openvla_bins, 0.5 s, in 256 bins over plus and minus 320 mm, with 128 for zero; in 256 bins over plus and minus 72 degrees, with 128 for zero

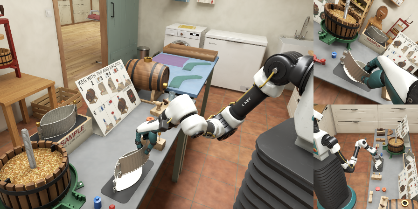R -43 165 792, -13 91 39, -90 -27 34, 0, tips 15 40 124, 24 54 125, 7 53 125, -10 43 56, -22 42 51. Base. Camera 683, 8 -88 -48

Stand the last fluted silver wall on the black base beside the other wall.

129 131 129 128 128 128 0 128 128 128 128 128 128 128 128 128 128 128 128 128 128 128 128 128 128
